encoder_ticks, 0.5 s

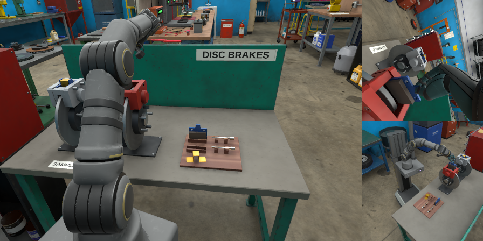R joints -21 31 -8 58 50 74 -104, 540 270 1098, 34 20 -92, -26 96 11, 0, tips 13 33 104, 18 44 105, 4 45 105. Torso joints 497. Base. Camera -144 -254 1350, 79 34 -50, 38 -92 -3
1808,2404,1953,2707,2618,2888,867,0,13,33,104,18,44,105,4,45,105,497,0,0,2048

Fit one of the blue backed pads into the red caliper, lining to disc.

1799,2400,1953,2739,2606,2864,851,0,19,65,85,15,21,92,4,35,99,497,0,0,2048
